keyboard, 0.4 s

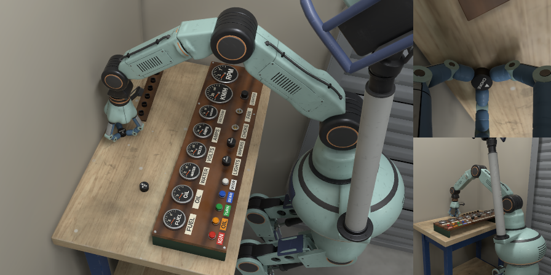R -205 1081 943, -4 100 1, 45 3 -89, 23, tips 0 -20 133, 17 10 133, -16 10 133. Camera 1084, 4 75 66, 100 -5 0

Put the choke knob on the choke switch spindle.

> d9 r16 e2 x18 thumb 0 19 -17 index -27 -15 -27 middle 27 -16 -27
